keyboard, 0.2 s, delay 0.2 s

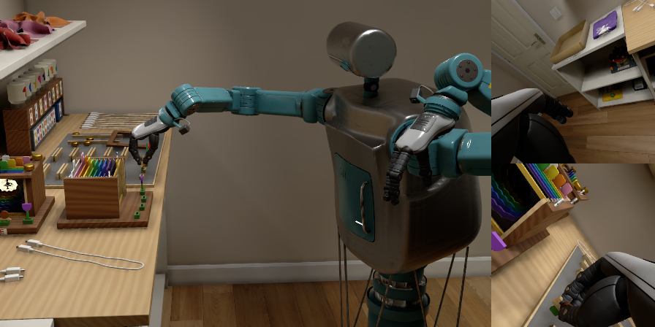R -293 552 1818, -15 97 20, -99 -13 -9, 0, tips 15 40 124, 23 54 126, 6 54 126. L 297 392 1122, 0 100 0, 73 0 68, 96, tips 15 12 123, 21 -106 124, 4 -106 125. Base. Camera 638, 0 30 96, 100 -1 0

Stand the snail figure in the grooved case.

R> d9 r11 s43 i3 q2 j7
